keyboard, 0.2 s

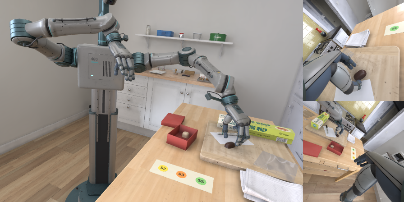R -102 143 770, 0 100 0, 69 0 -72, 93, tips 15 -10 122, 21 103 119, 4 105 123, -13 105 119, -28 101 98. L 351 328 646, 0 100 0, -47 0 88, 44, tips 15 -18 122, 23 -77 123, 6 -77 123, -9 -31 78, -18 -33 70. Camera 382, 3 30 95, 100 -10 0

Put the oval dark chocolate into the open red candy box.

L> d1 f4 j1
